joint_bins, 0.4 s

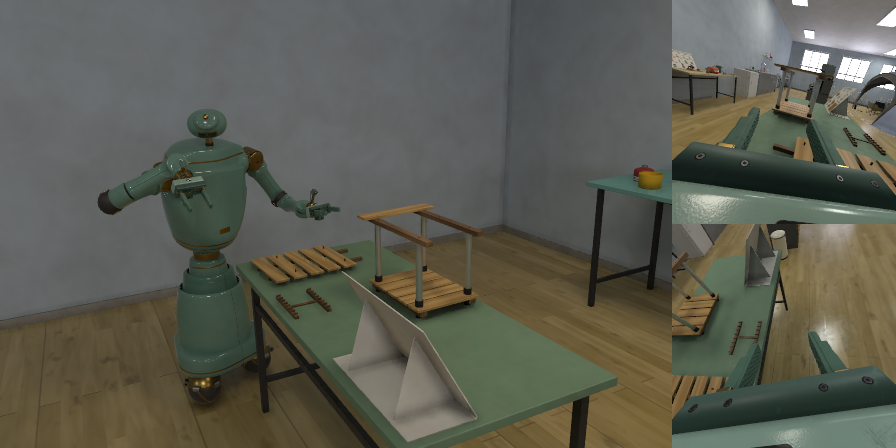R joints 67 75 -30 124 84 -100 -99, 552 -409 365, 78 -17 -60, -21 -98 1, 66. L joints 0 40 -9 119 -56 -18 -81, 546 300 183, 98 -17 12, -16 -99 -1, 66. Torso joints 239. Base. Camera 2150 -1569 828, -62 73 -28, 77 64 -4

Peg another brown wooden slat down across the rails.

128 128 128 128 128 128 128 153 130 153 89 151 225 53 90 153 128 128 128 128
